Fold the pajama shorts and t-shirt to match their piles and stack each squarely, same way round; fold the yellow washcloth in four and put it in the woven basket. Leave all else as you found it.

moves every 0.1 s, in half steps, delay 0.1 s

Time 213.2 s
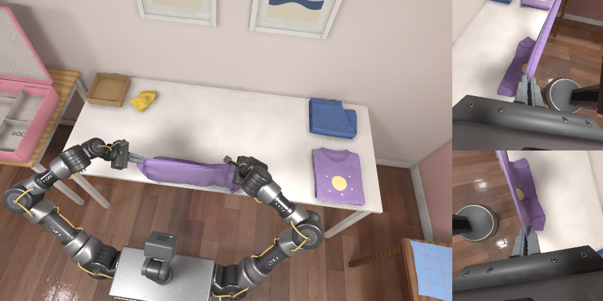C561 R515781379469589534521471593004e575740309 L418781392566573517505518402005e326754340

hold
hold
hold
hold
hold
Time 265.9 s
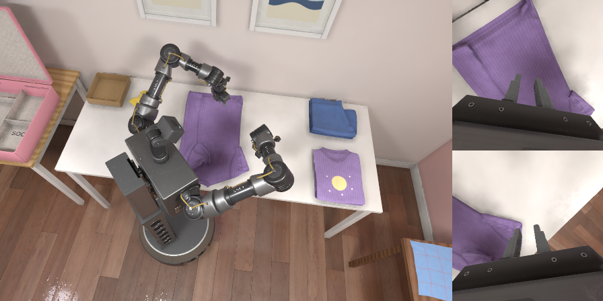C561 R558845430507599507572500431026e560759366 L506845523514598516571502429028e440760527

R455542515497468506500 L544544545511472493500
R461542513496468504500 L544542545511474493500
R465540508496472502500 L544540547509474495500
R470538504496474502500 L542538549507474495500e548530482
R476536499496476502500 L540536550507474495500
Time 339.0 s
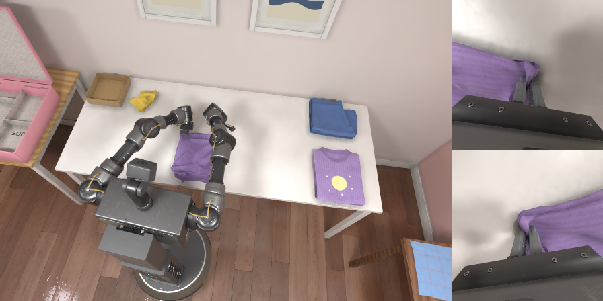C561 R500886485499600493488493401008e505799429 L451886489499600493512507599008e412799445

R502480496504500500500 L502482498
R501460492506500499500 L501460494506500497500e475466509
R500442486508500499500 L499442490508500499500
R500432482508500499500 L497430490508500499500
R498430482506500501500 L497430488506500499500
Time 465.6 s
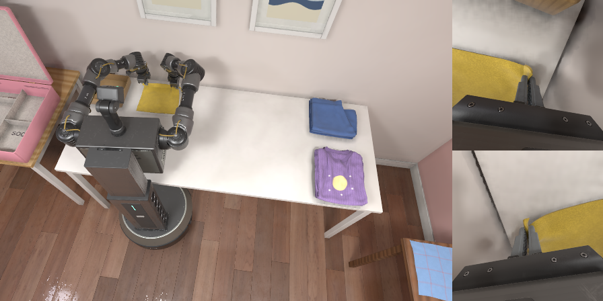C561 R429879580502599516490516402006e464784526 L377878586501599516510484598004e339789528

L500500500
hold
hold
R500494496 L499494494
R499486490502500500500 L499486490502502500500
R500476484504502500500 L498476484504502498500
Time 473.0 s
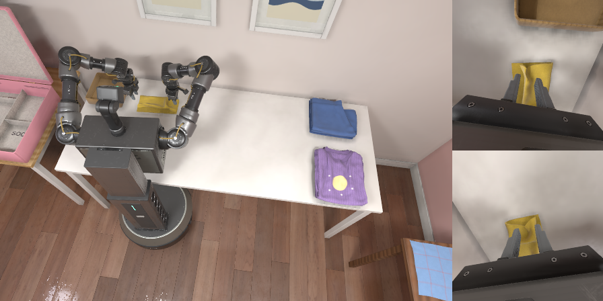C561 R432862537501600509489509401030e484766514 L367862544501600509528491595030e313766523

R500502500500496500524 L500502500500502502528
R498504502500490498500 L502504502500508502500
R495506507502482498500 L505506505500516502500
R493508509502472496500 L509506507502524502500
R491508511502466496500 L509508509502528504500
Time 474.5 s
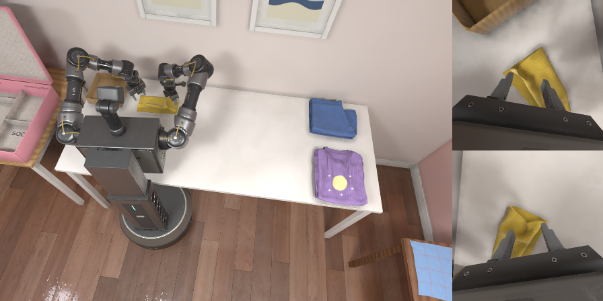C561 R427868543502599512555509417054e476768518 L373867549500599513578492562058e321768524

R491508509502466496500 L511508507502530502500
R491508511502466496500 L509508509502530502500
R489510511502466496500 L509510509502530504500
R489512511502466496500 L511512509500530504500
R491514509502466496500 L511514507500530504500
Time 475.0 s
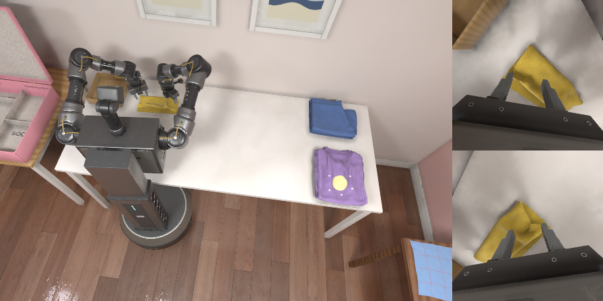C561 R425870546502599514577507437054e473770519 L376870551501599514592493539058e325768524

R493518509502466496500e485504506 L509518507502530504500
R491522509502466496500 L507522505504530504500
R489524511501466494500 L507524505504532504500
R489524511501466494500 L505524505502532504500
R491524511502466496500 L507524505502530504500
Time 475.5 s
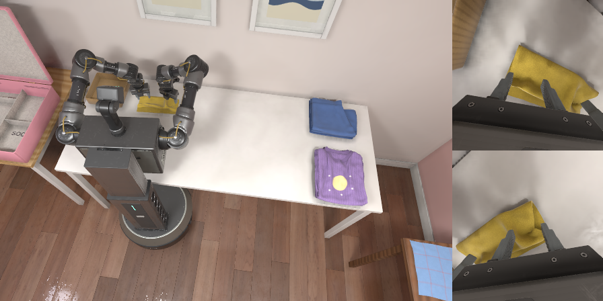C561 R422875549502599515593504463054e470772521 L378875553502599516599496513058e328771525

R491524509504466496500 L507524505502530504500
R493522507504468496500 L507522505503526506500
R493516507502476496500 L505516505502522504500e516506500
R495510505500484498500 L504510504502514502500e510500499
hold
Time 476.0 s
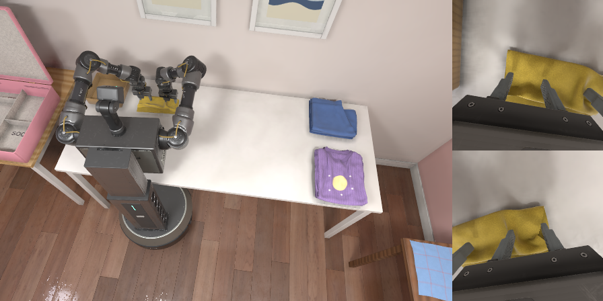C561 R421880551502598517599500487054e466775523 L379880554502598517600500491058e331774525

hold
L500500498
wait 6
R500502498 L500502498
R500506496 L500508498
R502514496500500498500 L500514496
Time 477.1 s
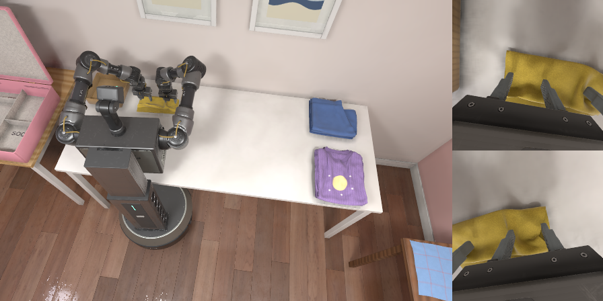C561 R420881551501598517599501489054e466776523 L379881554502598518599500490058e332774525

R501516494e499518506 L499518494500502500500
R501516492e505522505 L499516490
R501512488e509522505 L498512486
R500508484e506516503 L498506482
R500502480e504502500 L498502480
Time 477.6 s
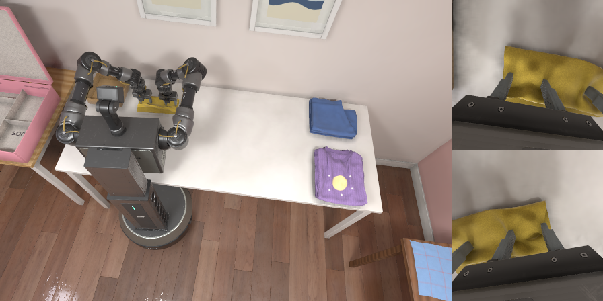C561 R420884548502598517599500489054e467780524 L379884551502598518599500489058e332776526

R499502478e504502500 L498502480
R499502478e502500500 L498502480
R500502480 L497502478
R500500480 L497500478
R500500480 L497500478
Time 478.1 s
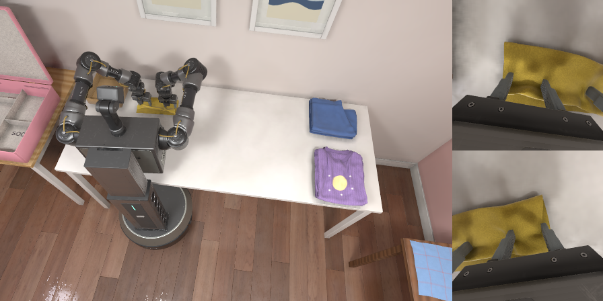C561 R420885544502598517599500489054e467780524 L379885547502598518599500489058e332776526

R500500480 L497500478
R500500480 L497500478
R500500482 L498500480
R500500484 L496500484
R501500488 L497500488
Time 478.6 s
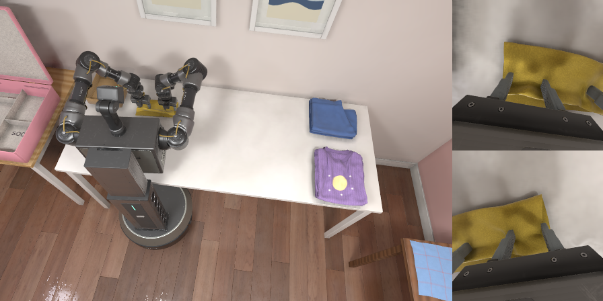C561 R420885539502598517599500489054e468780524 L378885542502598518599500489058e331775526

hold
hold
hold
R500494500 L500494500
R498486500 L502486500
R498476502 L502478502
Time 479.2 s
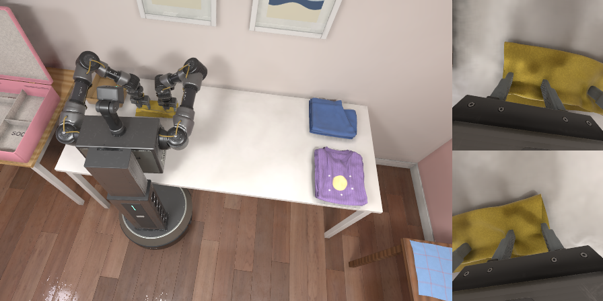C561 R420885538502598517599500489054e468780524 L378885541502598518599500489058e331774526

R496472502 L502472500498500500500
R496472496490500501500 L501470494490500501500
R494476487482500502500 L502476484482500502500
R494484483482500502500 L501484476482498502500e501488494
R496494480486500502500 L501494472486500502500
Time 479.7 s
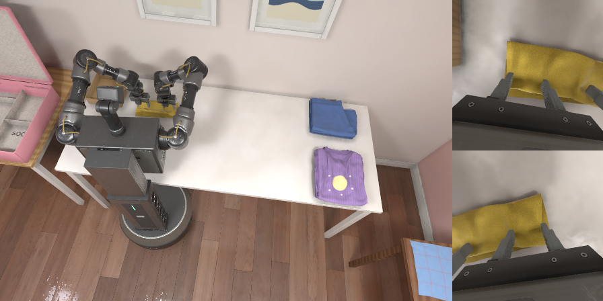C561 R419878537501599512599500489054e469775522 L378878539501599512599500489058e329770524

R498500482 L499498474492500501500
R498500486 L498502480
R497502490 L499502488
L500502496
hold
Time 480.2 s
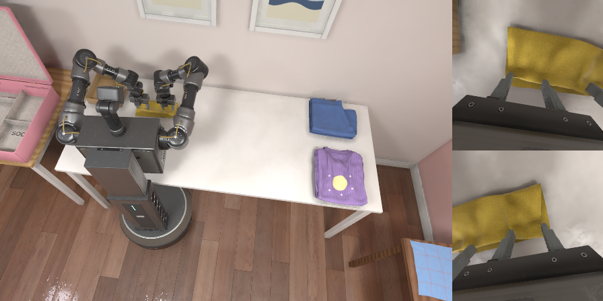C561 R418878533501600506599500489054e469775522 L378878534501600505599500489058e329769524

hold
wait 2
R500502500 L500502498
R500504498 L500504496
R502508496e494498501 L499508494
R501508494e494498501 L499508492
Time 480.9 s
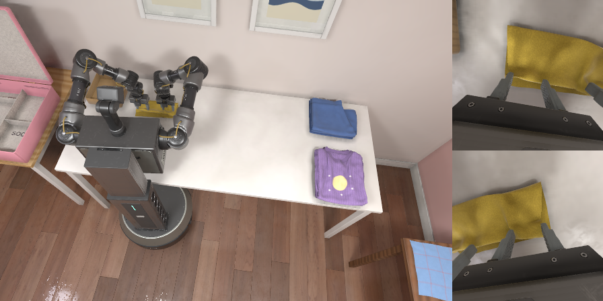C561 R418878533501600505599500489054e469776522 L378879534501600505599500489058e329770524

R500508496e498504502 L499510490
R499510494e500510504 L499510490
R500510496 L499510492
R500510496 L499510494
R500510496 L499510492
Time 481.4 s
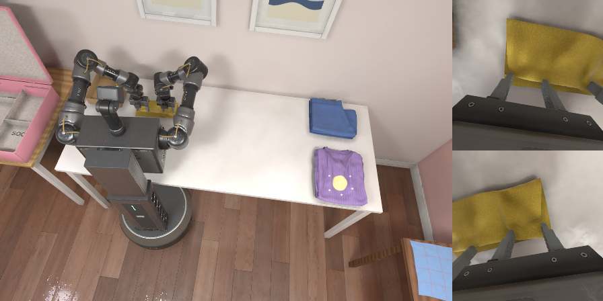C561 R419881532501600506599500489054e468777523 L378881532501600505599500489058e330771525

R499510494 L499510492
R499510494 L499510492
R500510496 L499510494
R500512496 L499510494
R500512498 L500512496
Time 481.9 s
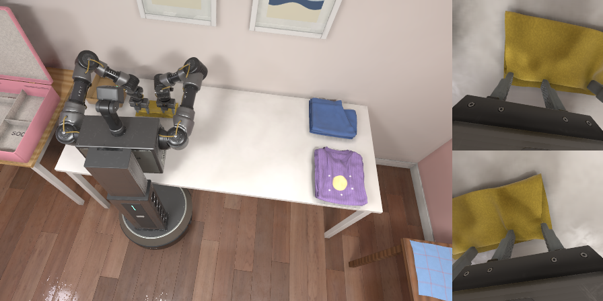C561 R418884531501600506599500489054e468779524 L377884530500600505599500489058e330773526

R500512498 L500512496
R500512500 L500512498
R500510498 L500510498
R500498500 L500498500
hold
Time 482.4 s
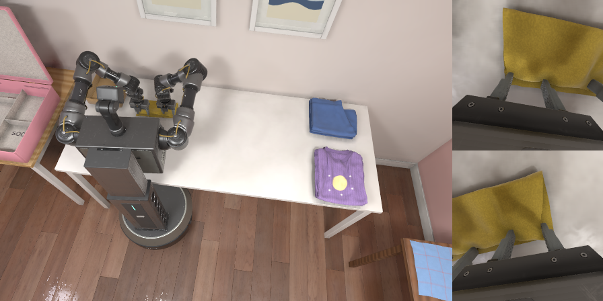C561 R418885530500600506599500489054e468781524 L377885529500600506599500489058e331775526

hold
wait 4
R500502500 L500502500
L500504500
R500504500
hold
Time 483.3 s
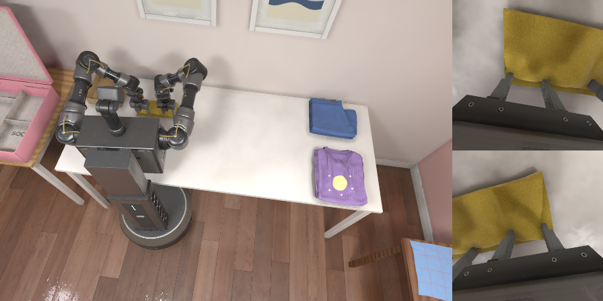C561 R418885530501600506599500489054e468780524 L377885529500600505599500489058e331775526

R500502500498500500500
hold
hold
hold
R502492500 L498492502
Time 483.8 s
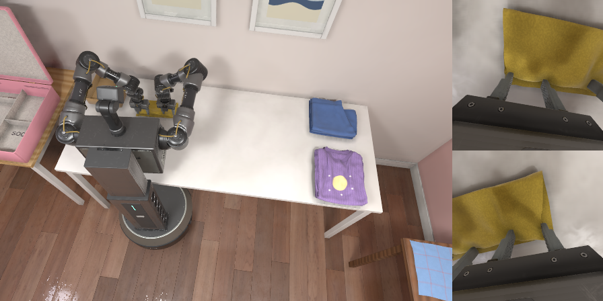C561 R418885530500600505599500489054e468781524 L377885529500600505599500489058e331775526

R502480500 L498480502
R504466502 L496466504
R506456499502502500500 L497456506
R512450499 L493450511
R516450498 L492450515
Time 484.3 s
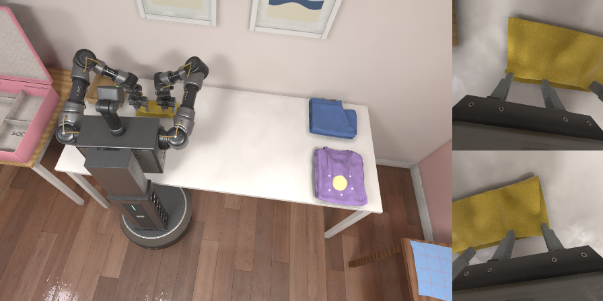C561 R419878530500600506599500489054e470776523 L377878530501600505599500489058e329770525

R518450502 L492450517
R516452502 L494452515
R514460500 L495460513
R510472499 L495470511
R504484500 L496484504
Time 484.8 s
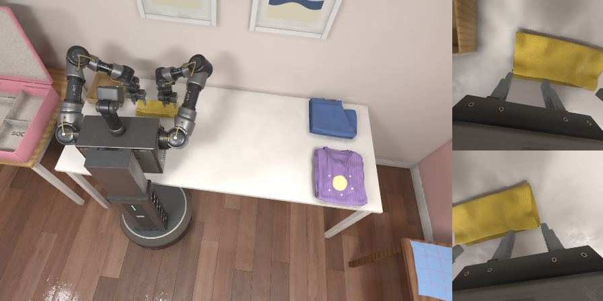C561 R423867530500600506599500488054e475768518 L375867534501600505599500489058e324762521

hold
R500500500 L500500500
hold
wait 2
R500504504498498500484e500498498 L490496501500502500488e494490497
R503508506498498502500 L478490503
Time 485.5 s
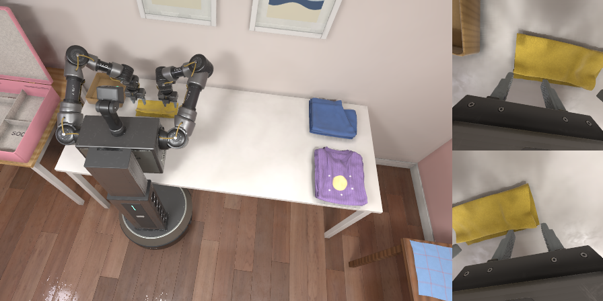C561 R424866530501600506599500488054e476767517 L375866535501600505599500489058e324761521

R505514509498496504500 L462484504
R507518511499496506500 L450480506
R510522515497494506500 L447478508
R510522515497494506500 L447478508
R508522515497496506500 L447478508
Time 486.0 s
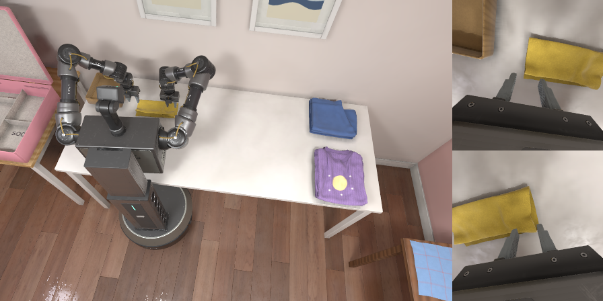C561 R425870533496600503600504492038e480771517 L364861536501600505599500488046e312757518

R508520513497496508500 L445476509
R508520515497496508500 L445476509e453480479
R510520513499494506500 L444478507
R507520509498496504500 L445480509
R503516506 L445482511e446500486
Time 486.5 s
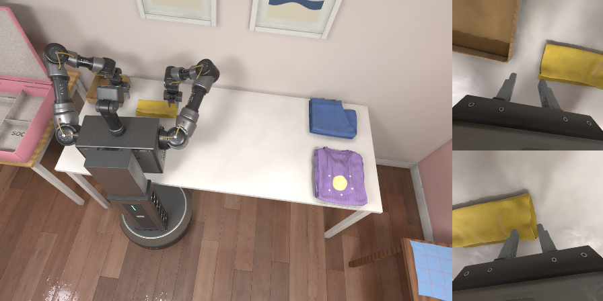C561 R427875537491600501599509496038e485776518 L352856538501600505599500488046e302753514

R500516502 L443482513502500500500e440508487
R500516502 L445484511e442508485
R500516502 L445484511502500500500
R500514502 L445482511
R502514502 L447482510502500502500e451502480
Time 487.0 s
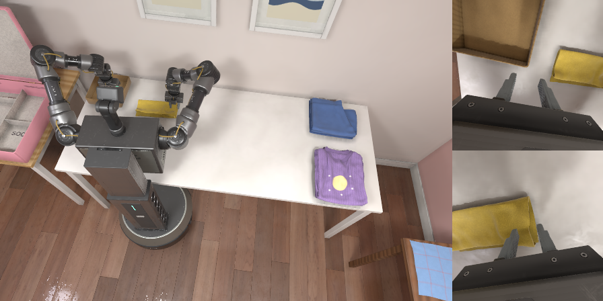C561 R428879538490599500599510497038e485779518 L338852541501600506599499488046e288754510

R502514500 L447484510e450512484
R502514502 L455488509502498500500e456512485
R500510502 L467490508502498500500e470506487
L482494504
hold
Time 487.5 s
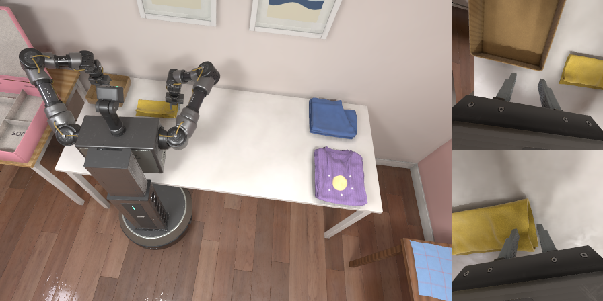C561 R428882538490599500599510497038e485781519 L326848543501600508599500489046e277756506

hold
L500500500
hold
hold
hold
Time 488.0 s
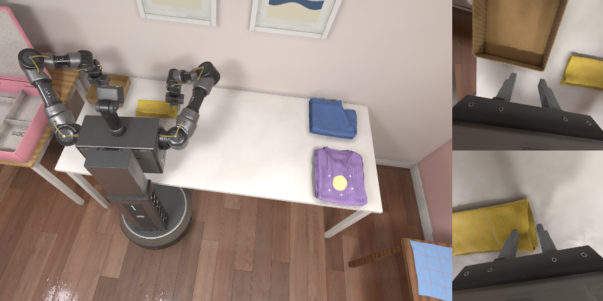C561 R428882538490599500599510497038e485782519 L326848543501600508599500489046e277756506

R500502500
R500504500
R500506498
R500508498
R500510500
R500510500
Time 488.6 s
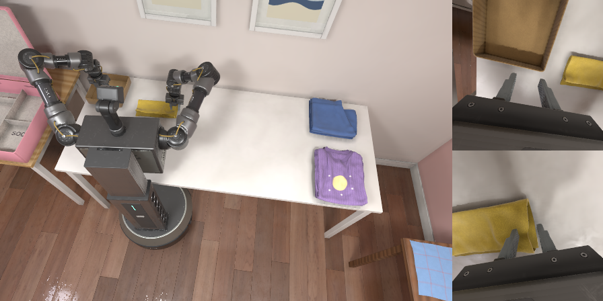C561 R428884538490599500599510497038e485783520 L326848543501600508599500489046e277756506

R500508500
R500508500
R500508500
R500510500
R500510500
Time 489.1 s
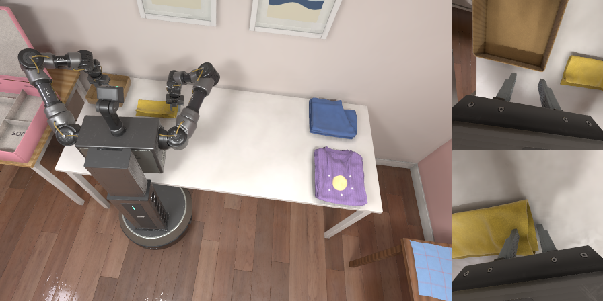C561 R428886538490599500599510497038e484784520 L326848543501600508599500489046e277756506

R500510498
R502508498
R500498500
R500498500
hold
